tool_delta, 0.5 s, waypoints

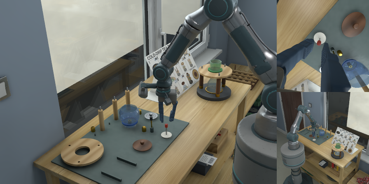R 82 840 1333, 0 100 0, -100 0 8, 26. Base. Camera 946, -2 46 89, 100 4 0

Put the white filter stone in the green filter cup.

R499494535 B500500500
